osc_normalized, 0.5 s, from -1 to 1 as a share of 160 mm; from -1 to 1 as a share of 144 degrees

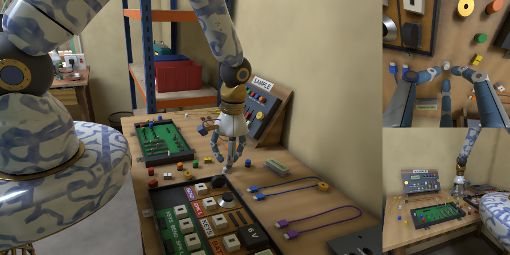R 496 44 43, 1 0 -100, 33 94 1, 23, tips 0 -20 147, 17 10 147, -17 10 146. Base. Camera 200 -479 426, 30 85 -43, 95 -32 1

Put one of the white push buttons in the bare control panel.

[-0.021, 0.009, -0.143, 0.000, 0.000, 0.000, 0.81, 0.000, 0.035, 0.003, -0.031, -0.018, 0.000, 0.024, -0.014, 0.004, 0.000, 0.000, 0.000]
